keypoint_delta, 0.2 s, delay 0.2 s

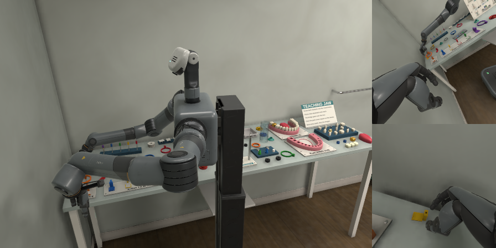R -670 852 1324, -2 94 -35, -99 -6 -12, 16, tips 17 24 123, 25 69 125, 6 44 75, -13 40 66. L -391 648 769, 1 100 0, 39 -1 -92, 16, tips 17 -23 124, 25 -68 124, 6 -43 75, -13 -40 67. Base. Camera 1754, -2 40 92, 100 4 0

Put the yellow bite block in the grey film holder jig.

R498506495491499498499499500t500500500i500500500m500500500r500500500 L500500500502500496498500504t500501500i500500500m500500499r500500499 B500500500
